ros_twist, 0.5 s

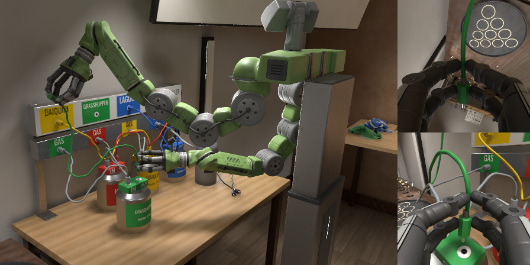R 452 340 260, 71 71 -2, 71 -71 0, 0, tips 19 0 144, 18 16 151, -18 15 147, -18 -13 146. L 553 599 520, 13 59 -80, -94 -19 -29, 2, tips 18 8 147, 18 -11 147, -18 -14 145, -18 14 145. Base. Camera -502 1256 767, 57 -77 -28, -80 -60 4

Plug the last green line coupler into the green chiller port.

right_twist: {linear: {x: -0.010, y: 0.004, z: -0.030}, angular: {x: -0.07, y: -0.19, z: 0.00}}
right_gripper: {position: 0.000}
right_thumb: {thumb_x: -0.001, thumb_y: 0.037, thumb_z: -0.038}
right_index: {index_x: 0.000, index_y: -0.050, index_z: -0.070}
right_middle: {middle_x: 0.000, middle_y: -0.054, middle_z: -0.062}
right_ring: {ring_x: 0.000, ring_y: 0.052, ring_z: -0.058}
left_twist: {linear: {x: 0.000, y: 0.000, z: 0.000}, angular: {x: 0.00, y: 0.00, z: 0.00}}
left_gripper: {position: 0.000}
left_thumb: {thumb_x: 0.000, thumb_y: 0.000, thumb_z: 0.000}
left_index: {index_x: 0.000, index_y: 0.000, index_z: 0.000}
left_middle: {middle_x: 0.000, middle_y: 0.000, middle_z: 0.000}
left_ring: {ring_x: 0.000, ring_y: 0.000, ring_z: 0.000}
cmd_vel: {linear: {x: 0.000, y: 0.000}, angular: {z: 0.000}}
